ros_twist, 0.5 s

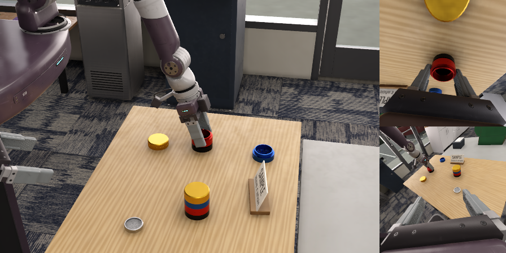R 242 -241 222, 58 65 -50, 69 -71 -12, 94. L 481 177 37, 31 -1 -95, 3 100 0, 57. Base. Camera 729 -942 807, -21 81 -54, 97 24 -2

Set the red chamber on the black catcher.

right_twist: {linear: {x: 0.000, y: 0.000, z: 0.000}, angular: {x: 0.00, y: 0.00, z: 0.00}}
right_gripper: {position: 0.094}
left_twist: {linear: {x: 0.000, y: 0.000, z: 0.000}, angular: {x: 0.00, y: 0.00, z: 0.00}}
left_gripper: {position: 0.087}
cmd_vel: {linear: {x: 0.000, y: 0.000}, angular: {z: 0.000}}
